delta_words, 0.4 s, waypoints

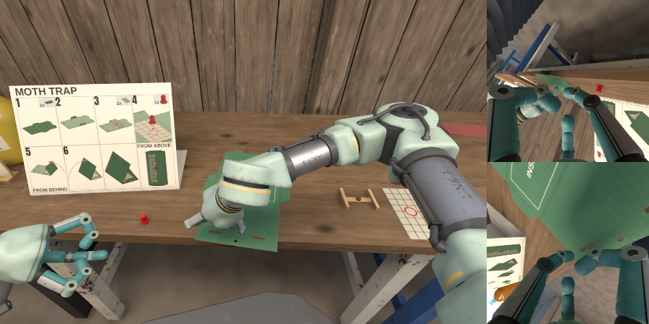R -74 466 351, -34 87 37, -2 39 -92, 12, tips 0 3 145, 17 9 108, -17 10 108. L -276 431 233, 66 67 34, -74 64 18, 10, tips 0 0 147, 17 -9 109, -17 -9 108. Base. Camera 513, 0 64 77, 100 0 0

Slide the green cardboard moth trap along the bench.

R right 44 up 3 away 123 tipaway 0 close 2t500497501i500500500m500500500 L right 0 tipaway 0 open 1t500500499i500500500m500500500 B500500500
